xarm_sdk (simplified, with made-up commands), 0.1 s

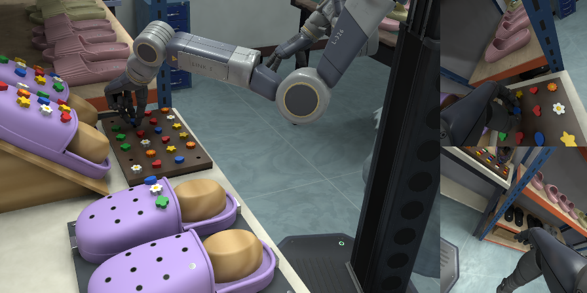R 139 -288 12, 0 0 -100, 100 0 0, 96, tips 15 -12 123, 21 106 124, 4 106 125, -13 107 122, -28 104 102. L 563 -17 42, 0 0 -100, -67 74 0, 10, tips 15 -34 124, 23 -59 125, 6 -58 125, -9 -40 60, -21 -40 54. Base. Camera 456 934 523, -8 -86 -51, -100 9 1
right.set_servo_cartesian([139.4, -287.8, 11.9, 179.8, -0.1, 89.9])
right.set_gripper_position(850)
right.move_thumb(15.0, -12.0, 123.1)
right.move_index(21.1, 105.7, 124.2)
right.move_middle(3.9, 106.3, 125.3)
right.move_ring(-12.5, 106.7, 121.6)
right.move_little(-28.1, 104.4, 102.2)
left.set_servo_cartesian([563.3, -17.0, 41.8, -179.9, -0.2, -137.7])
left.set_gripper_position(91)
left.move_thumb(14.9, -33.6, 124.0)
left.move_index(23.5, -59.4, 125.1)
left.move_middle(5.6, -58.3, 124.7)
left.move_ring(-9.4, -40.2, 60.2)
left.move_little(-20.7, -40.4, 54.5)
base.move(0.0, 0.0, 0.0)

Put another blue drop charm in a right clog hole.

right.set_servo_cartesian([139.3, -287.8, 11.9, 179.9, 0.0, 89.9])
left.set_servo_cartesian([564.0, -14.7, 69.4, -179.6, -1.0, -133.6])
left.set_gripper_position(0)
left.move_thumb(15.6, -42.6, 121.5)
left.move_index(22.7, -55.1, 123.6)
left.move_middle(6.0, -54.8, 123.2)
left.move_ring(-9.9, -40.2, 58.4)
left.move_little(-20.8, -40.3, 52.8)
base.move(-0.1, 0.0, 0.0)
